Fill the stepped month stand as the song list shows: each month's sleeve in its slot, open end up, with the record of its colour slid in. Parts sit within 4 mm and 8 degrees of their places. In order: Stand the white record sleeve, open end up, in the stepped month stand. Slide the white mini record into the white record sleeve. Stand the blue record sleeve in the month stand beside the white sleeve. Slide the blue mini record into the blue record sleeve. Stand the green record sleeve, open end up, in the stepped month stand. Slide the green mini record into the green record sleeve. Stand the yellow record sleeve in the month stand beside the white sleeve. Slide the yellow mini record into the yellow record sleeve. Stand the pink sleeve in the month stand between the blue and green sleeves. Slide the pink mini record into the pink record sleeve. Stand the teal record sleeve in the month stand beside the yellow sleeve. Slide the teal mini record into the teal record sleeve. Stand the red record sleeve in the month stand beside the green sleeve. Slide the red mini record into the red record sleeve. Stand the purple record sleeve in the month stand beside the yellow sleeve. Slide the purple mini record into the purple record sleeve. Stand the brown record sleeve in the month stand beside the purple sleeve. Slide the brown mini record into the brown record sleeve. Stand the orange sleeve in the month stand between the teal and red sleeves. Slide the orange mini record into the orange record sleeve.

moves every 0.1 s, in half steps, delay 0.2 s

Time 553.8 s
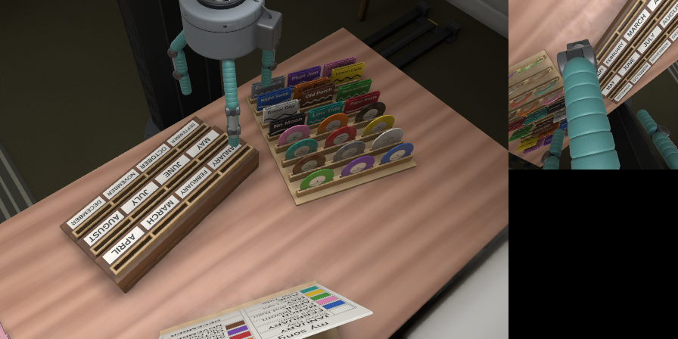C557 R492629361500600499421500439128e483525412

hold
B500495500
B500482500
B500468500
B501463500
B501469500
B500485500
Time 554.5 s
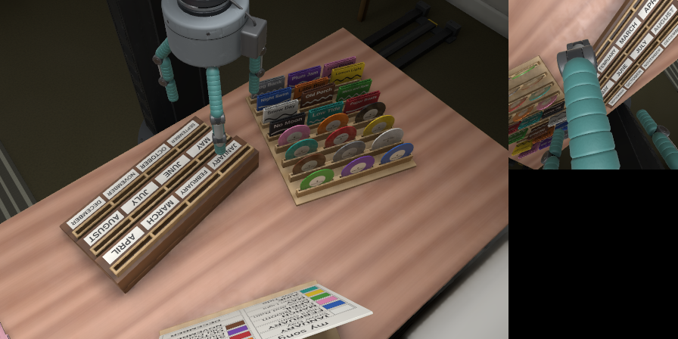C557 R485629356500600499421499439128e478525408

hold
hold
hold
hold
hold
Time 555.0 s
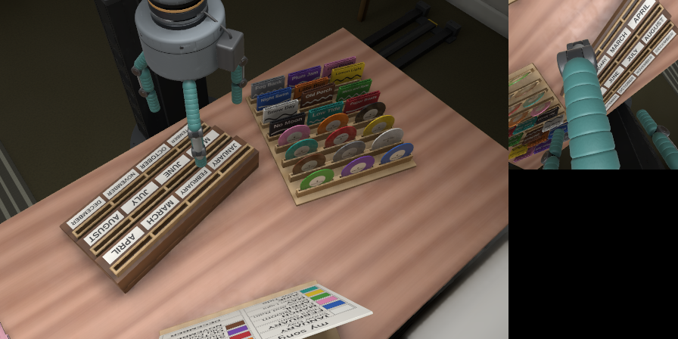C557 R481629352500600499421500439128e471525402

hold
hold
R503502503500510500460
R504506508500520500460
R509510516500528500460
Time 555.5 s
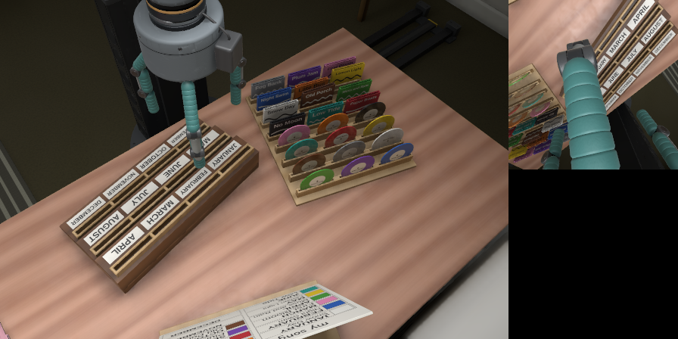C557 R480629352500600499420500440128e471525402

R516516522500534500460
R523522531500536500460
R527526537500538500460
R528526541500538500460
R528526541499536502460
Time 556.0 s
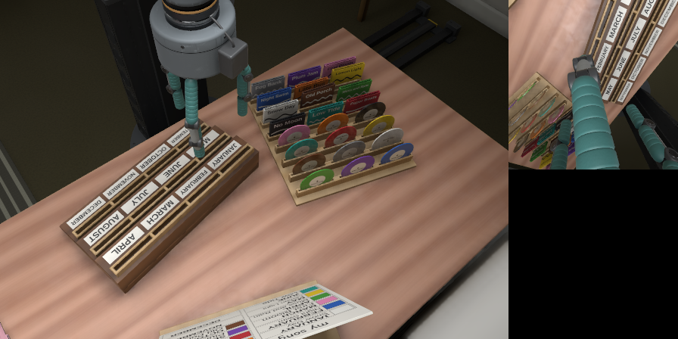C557 R484634358501600499406500466095e475524404

R530528542500536500460
R532528543500536500460
R530528542502538501463
R530528542502538501500
R530528542500536500500
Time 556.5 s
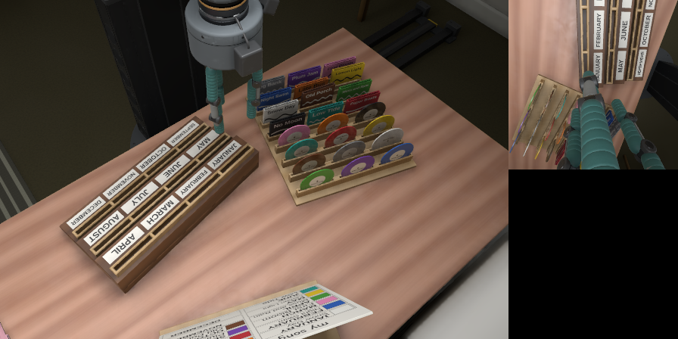C557 R492641369500600499400500501050e482524408

R530528542500536500500
R529528544500538500500
R528528541500538500500
R530528542500536500500
R530530542500536500500
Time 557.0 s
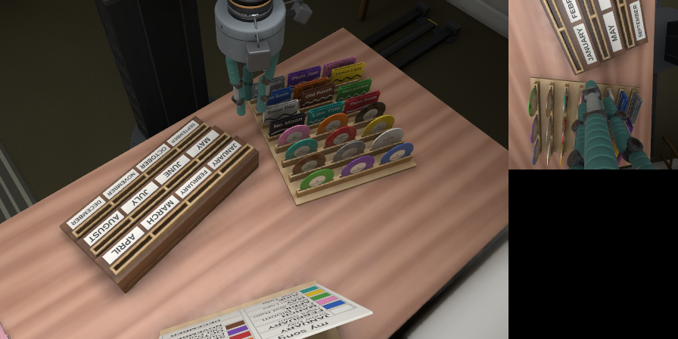C557 R500649381500600500407500537026e490525411

R530530542500538500500
R529528540500538500500
R528530541500536500500
R529532540500536500500
R527532539500538500500
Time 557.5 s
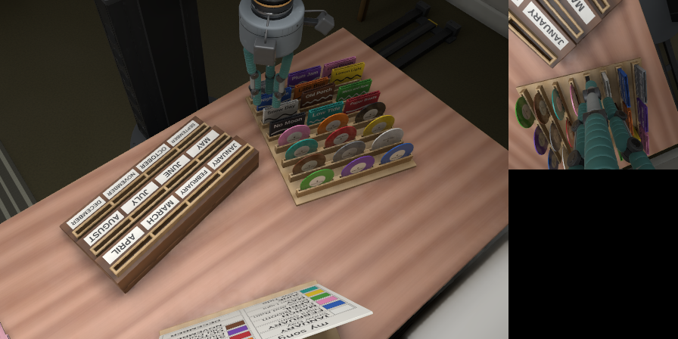C557 R508658392500600500426500567026e499529414

R524528534500538500500
R519526526500538500500
R512522519500536500500
R507516511500528500500
R503510503500520500500
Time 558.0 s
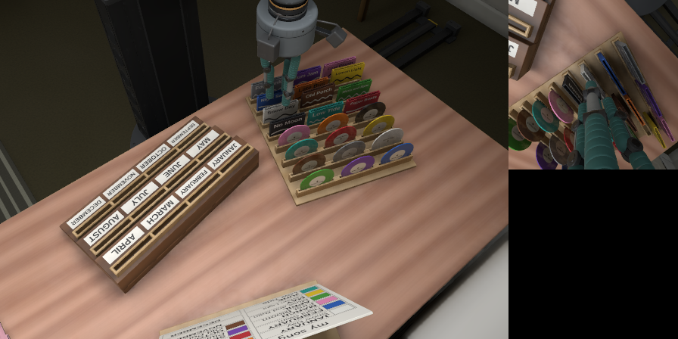C557 R515666402500600500454500589026e508534415

R502506501500510500500
hold
R500500500500500500500
hold
hold
R497508501
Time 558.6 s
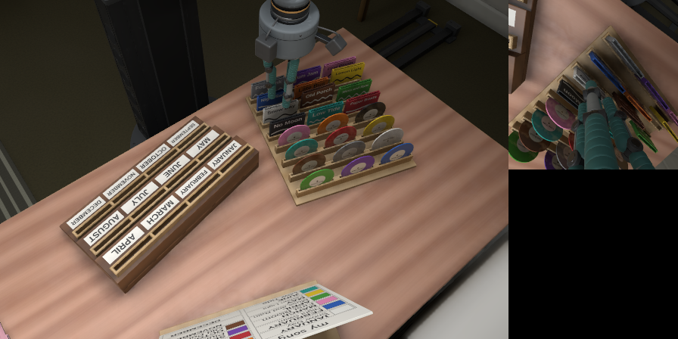C557 R515668403500600500465500594026e510537415

R497520503
R497536503500502500500
R499544502
R499536502
R500524500
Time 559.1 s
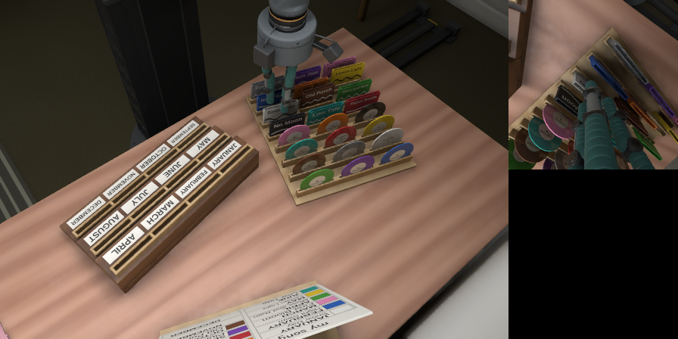C557 R515674403500600500466500594026e511540413

hold
R500502500
hold
R500500500500500500484
hold
hold
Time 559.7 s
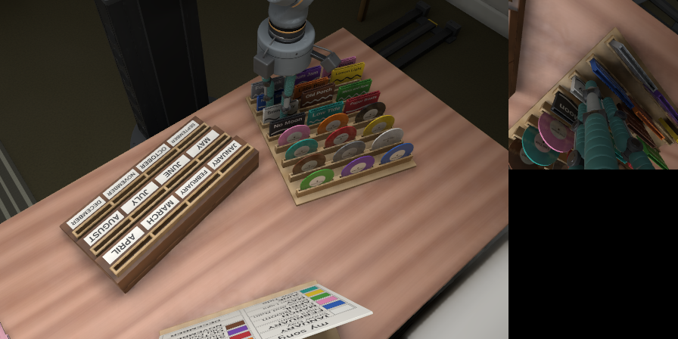C557 R515678403500600500466500594026e512546410

hold
hold
hold
R500498500
R500488500
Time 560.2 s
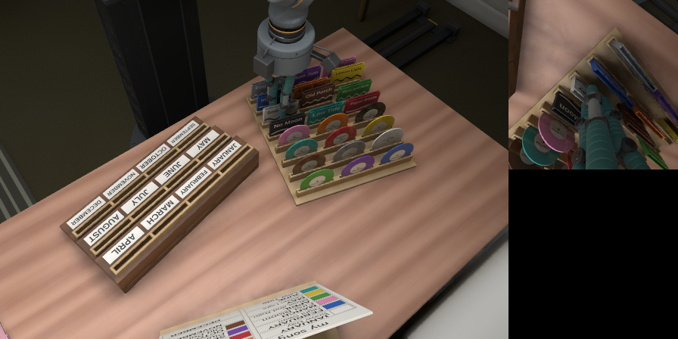C557 R515678403500600500466500594014e512546410

R498472499500498500500
R495448496499492502500e485454537
R490430486499488502500e475444547
R476434464499482504500e467448520
R463448441499476504500e461466497
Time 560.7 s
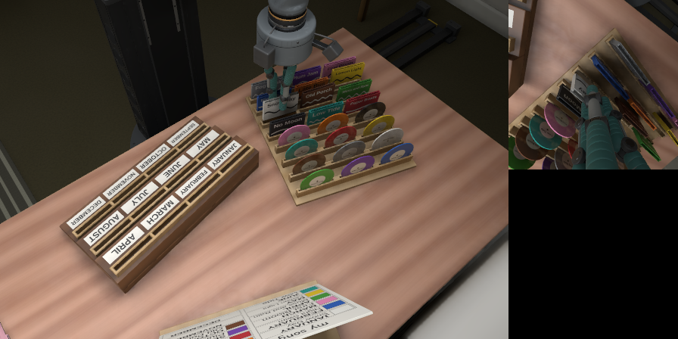C557 R514670402500600499462501593013e510540414

R453464422499474504500e455480476
R450474417499474504500e456492468
R450480417499476504500
R452484420497476503500
R454490425497474503500
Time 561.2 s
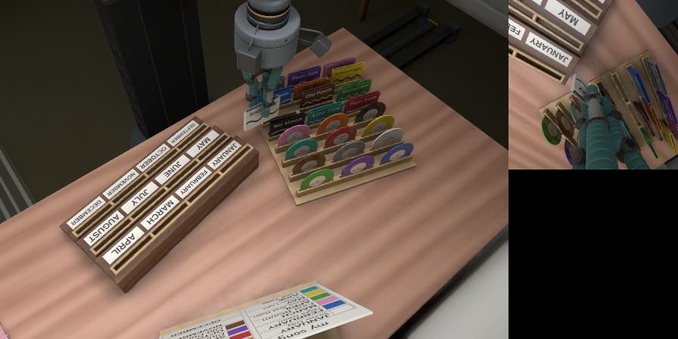C557 R503658384497600498443500582013e499531413

R458496432497474503500
R471504454497480503500
R485512476497486501500
R495508490
R499502497
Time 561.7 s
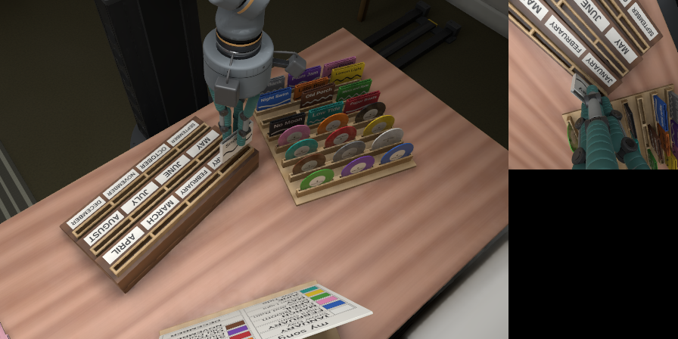C557 R493657367495600495427500568013e490533404

R500500500
hold
R500502500
R499508502
R497514501
R499516502
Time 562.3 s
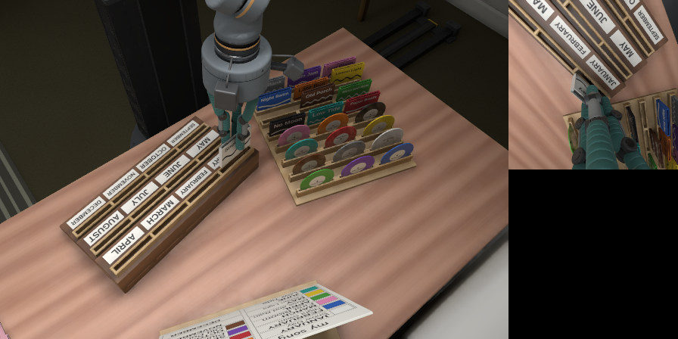C557 R492658367495600494425500567013e490534403

R500514500
R502514501
R501512503
R501510503501500498500
R501510503501500496500
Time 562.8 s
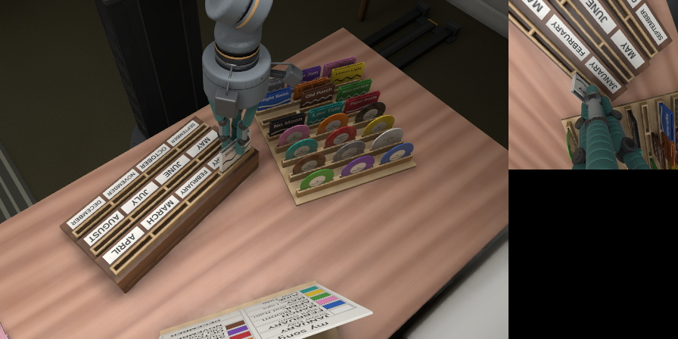C557 R492662367495600494425500567013e490537401

R498512499504500495500
R497512497508500494500
R499512496506500494500
R499508497504500495500
R498504499
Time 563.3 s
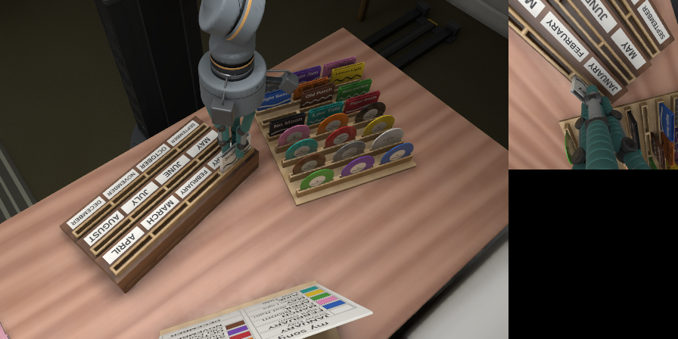C557 R492665367499600498425500567013e488539397

hold
hold
R500504500502500501512
hold
hold
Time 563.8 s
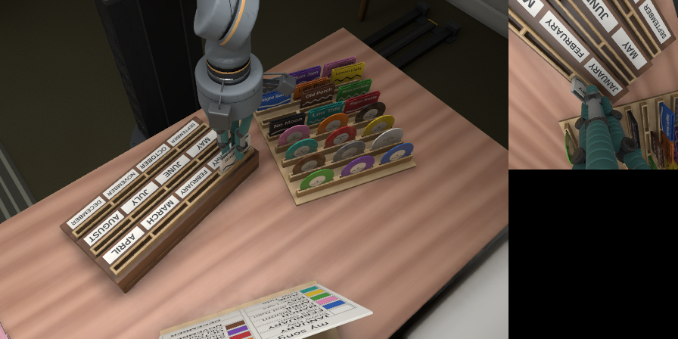C557 R492666367500600499425501567013e487540396

R501500498
hold
hold
R500492500
R500478500
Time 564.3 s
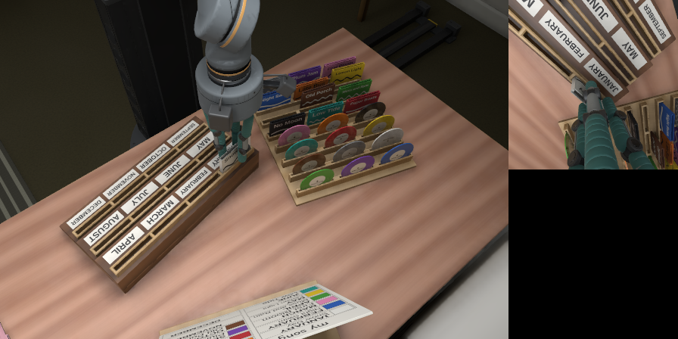C557 R492666367500600500425500567025e487541396

R500454500500502500500
R502428501500506500500
R523428506500510500500
R559456514500514500500
R589488518502516501500
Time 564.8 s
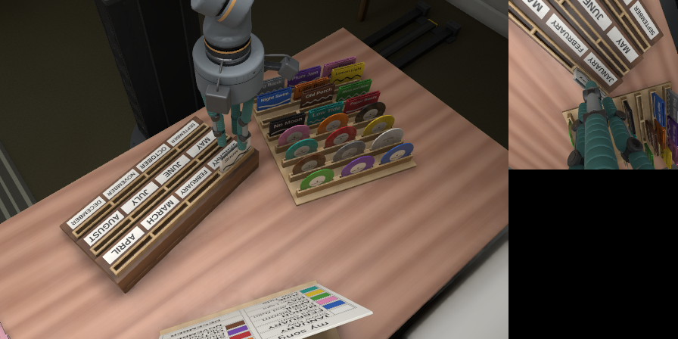C557 R492654367500600499428501569025e486534401

R601508520502516501500
R600518522500516500500
R597518521500516500500
R598516521500516500500
R601518520500516500500
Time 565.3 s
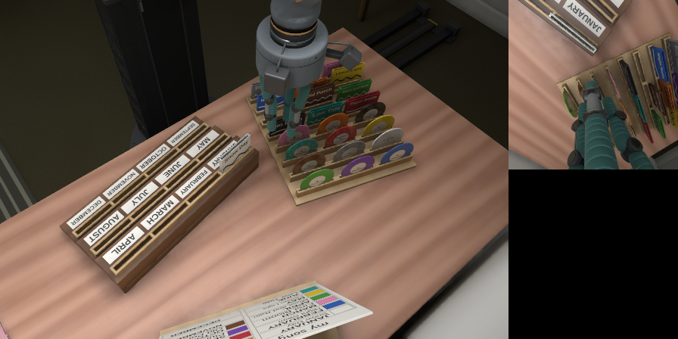C557 R517653372500600500439500579025e500534408

R601520520498514499500
R598518521498514499500
R598518521498516499500
R599520520501516498500
R595524518501516498500
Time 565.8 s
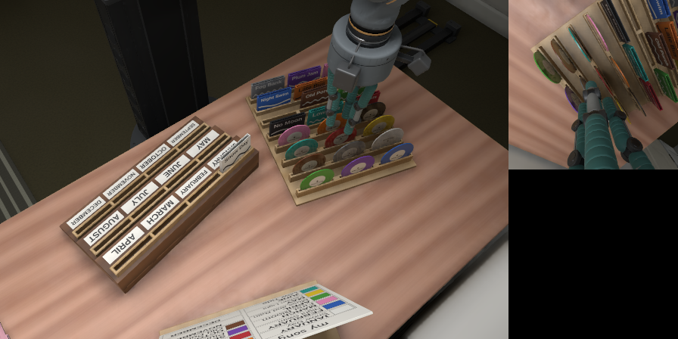C557 R544658378499600500451500587026e518542412

R587526517498516499500
R569526515498514499500
R544522509499510497500
R519516500499506497500
R504506499
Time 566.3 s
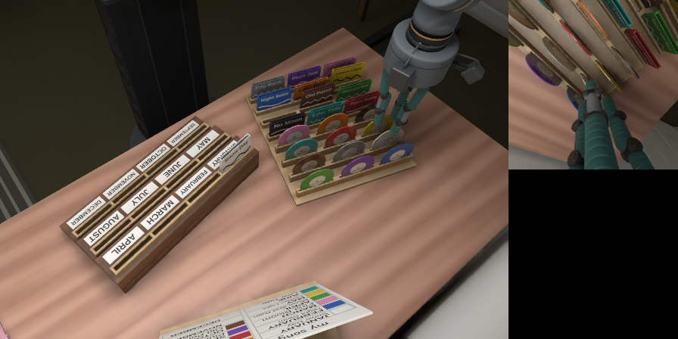C557 R567664383499600500464499593025e533556417

hold
hold
hold
R501506503
R502510505
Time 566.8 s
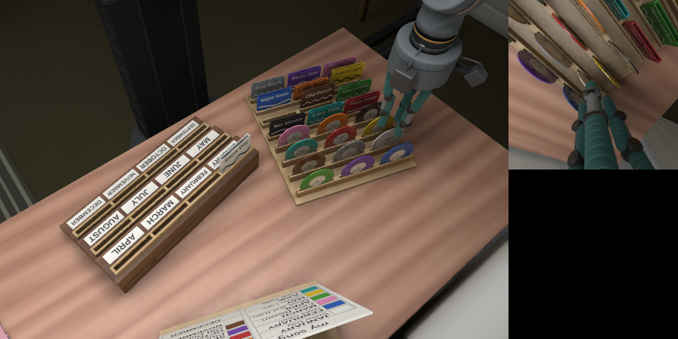C557 R568666383500600500466500594026e534558417

R502514505
R501514503
R502516501
R500516500
R500518500
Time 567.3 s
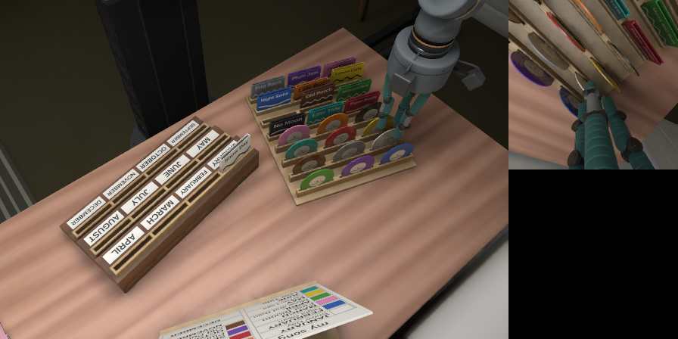C557 R569669384500600500466500594026e535559417

R500516500
R500510500
hold
hold
R500500500500500500481
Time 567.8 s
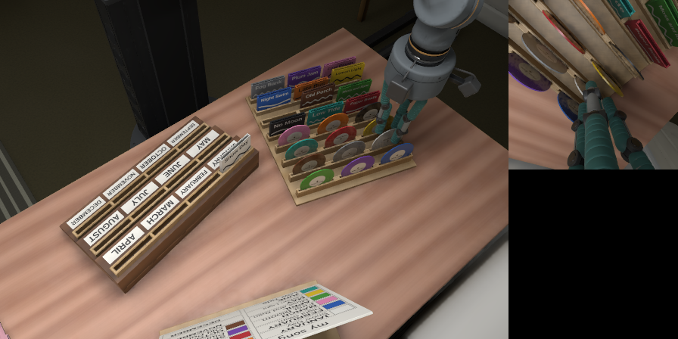C557 R569673384500600500466500594025e536562417

hold
hold
hold
hold
hold
R499496502
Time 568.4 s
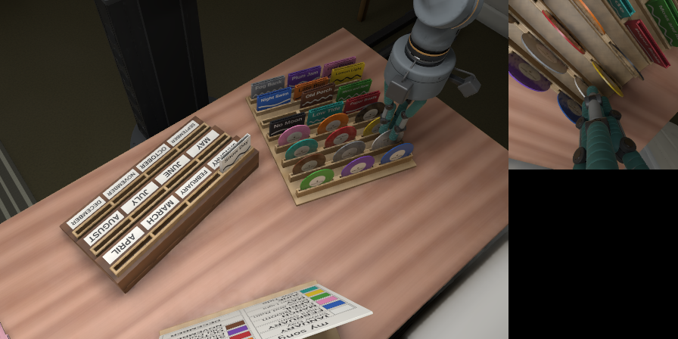C557 R569673384500600500466500594008e536562417

R499484502500500500497
R499468502
R496440501500496500500
R486420497502492501500
R457426489502488501500
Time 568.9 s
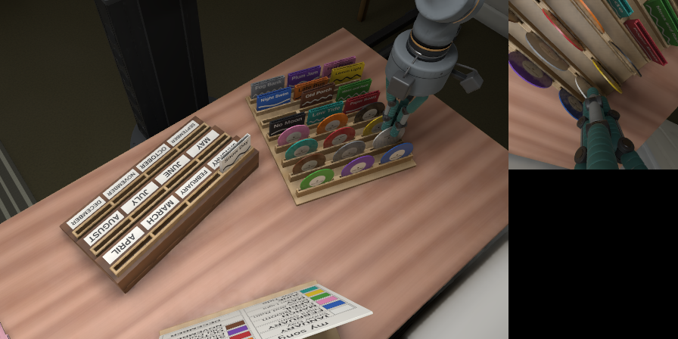C557 R569669384500600499466501594006e535559417

R427444483502486501500
R410462479502484501500
R404472477500484500500
R402480477500484500500
R402482479502484501500
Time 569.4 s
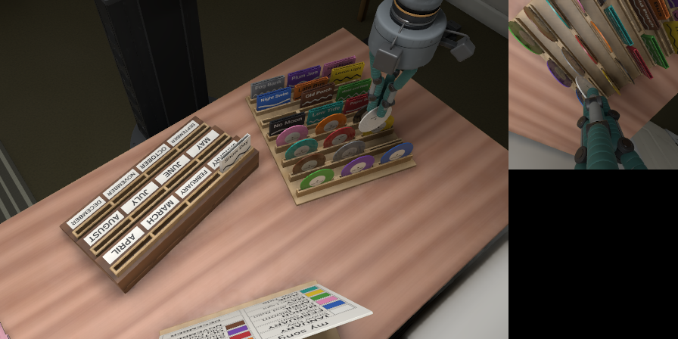C557 R555652381500600500455500589006e524543417

R402484479501484503500
R402484479501484503500
R402484479502484501500
R400484478502484501500
R402486477500484500500
